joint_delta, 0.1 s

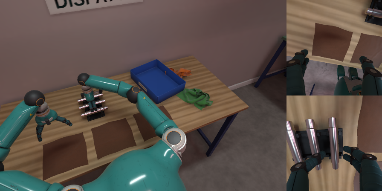R joints 116 27 -68 50 89 -99 -122, 618 -19 94, 0 -1 -100, -99 16 0, 44, tips 0 -31 146, 12 30 147, -12 30 147. L joints 110 71 -50 104 -72 113 -26, 459 216 214, 0 0 -100, 0 -100 0, 126, tips 0 75 145, 12 -74 147, -12 -74 147. Torso joints 410. Base. Camera -181 104 977, 58 -37 -72, -53 -85 1

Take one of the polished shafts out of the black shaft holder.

R485498498509492513504502t500499500i500501500m500501500
